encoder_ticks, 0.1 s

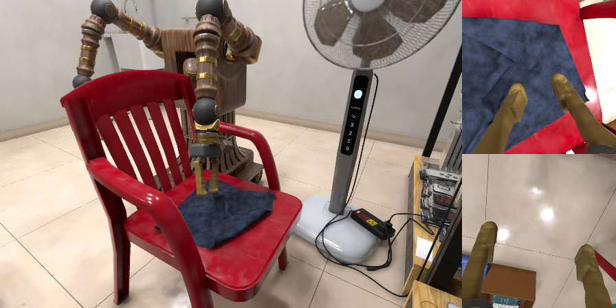R joints 121 1 1 96 -2 -24 2, 475 -239 452, 0 0 -100, 0 100 0, 100. L joints 116 9 -15 89 3 -4 -104, 545 426 455, 33 24 -91, 94 -2 33, 34. Torso joints 17. Camera 986 797 826, -75 -50 -42, -56 83 0
3427,2055,2055,3142,2024,1773,2067,100,3373,2148,1879,3060,2078,1997,869,34,17

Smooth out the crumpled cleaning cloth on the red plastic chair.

3427,2055,2055,3142,2024,1773,2067,100,3371,2152,1874,3067,2098,2010,890,31,17
